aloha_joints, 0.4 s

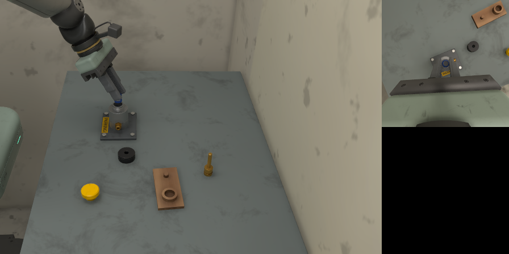R joints -103 -21 -70 138 -64 47 -87, 416 79 110, 47 -14 -87, -29 -96 0, 18. Torso joints 436. Base. Camera 485 -790 684, 11 78 -61, 99 -8 6
[-1.796, -0.374, -1.221, 2.405, -1.114, 0.825, -1.526, 0.16, 0.436, 0.000, 0.000, 0.000]

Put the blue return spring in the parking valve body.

[-1.801, -0.378, -1.220, 2.408, -1.116, 0.825, -1.523, 0.11, 0.436, 0.000, 0.000, 0.000]
